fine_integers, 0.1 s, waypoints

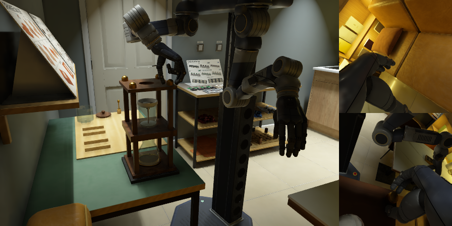R 390 127 384, 0 -1 -100, -88 47 -1, 32, tips 15 23 124, 23 71 125, 6 70 125, -10 41 66, -21 39 59. L 223 482 236, 0 0 -100, -70 -72 0, 96, tips 15 12 123, 21 -106 124, 4 -106 125, -13 -107 122, -28 -104 102. Base. Camera 853 857 547, -51 -80 -32, -85 53 0
38976,12739,38367,-16192,26907,-115,3250,1482,2291,12431,2350,7054,12528,582,7027,12530,-964,4052,6572,-2137,3867,5910,22337,48208,23627,-29100,11811,25,9600,1503,1198,12309,2111,-10566,12424,401,-10620,12530,-1256,-10690,12154,-2816,-10436,10223,0,0,0

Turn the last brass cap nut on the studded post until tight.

38983,12713,38370,-16186,26909,-120,3027,1488,2534,12432,2349,6806,12527,582,6779,12529,-965,4052,6579,-2090,3843,5876,22338,48155,23660,-29097,11797,108,9600,1501,1198,12309,2112,-10566,12424,401,-10620,12530,-1257,-10690,12154,-2817,-10436,10223,-27,-15,-3
